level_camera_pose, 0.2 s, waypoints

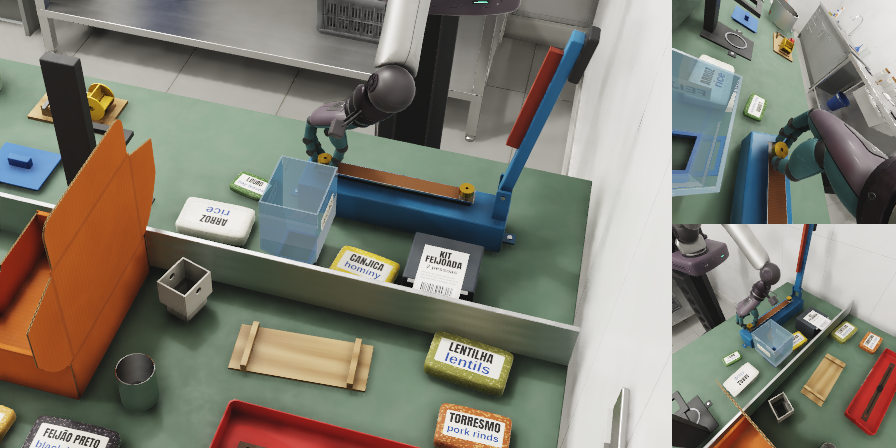R 22 1132 1290, -1 100 1, -77 -2 63, 20, tips 16 29 125, 24 64 126, 6 64 125, -10 43 56, -22 42 51. Base. Camera 2055, 3 71 70, 100 -4 0
R506783572499600501423498563020t500500500i500500500m500500500r500500500l500500500 B500500500

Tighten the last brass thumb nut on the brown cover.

R506783572498600501415498552024t500497500i500503500m499503500
